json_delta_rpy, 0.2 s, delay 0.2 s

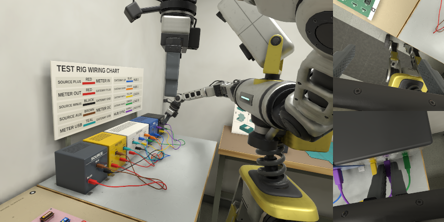R 407 -676 100, 44 -12 -89, -27 -96 0, 10. L 342 243 423, 0 0 -100, 0 -100 0, 110. Base. Camera 329 635 453, 5 -98 -20, -100 -7 6

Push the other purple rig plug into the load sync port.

{"right": {"position": {"x": -6.8, "y": 2.3, "z": -0.6}, "grip": 0.00}}
